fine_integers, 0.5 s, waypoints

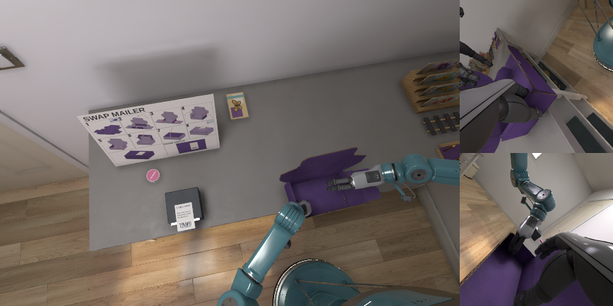R 483 -62 921, 20 33 -92, 12 93 36, 82, tips 15 -2 124, 22 96 125, 4 95 125. L 474 111 831, 33 17 -93, 2 98 19, 5, tips 15 -55 122, 21 -75 125, 4 -75 124. Base. Camera 386 373 1812, 34 -11 -93, -31 -95 0
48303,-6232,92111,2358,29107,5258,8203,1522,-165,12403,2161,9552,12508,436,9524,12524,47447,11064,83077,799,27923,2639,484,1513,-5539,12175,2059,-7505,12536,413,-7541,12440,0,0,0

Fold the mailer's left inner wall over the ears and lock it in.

48901,-4898,91893,916,29118,4983,8231,1541,-169,12400,2156,9558,12505,439,9489,12517,47447,11066,83084,792,27915,2647,0,2013,-8040,10674,2062,-4905,11736,428,-6473,12140,6,-17,-4
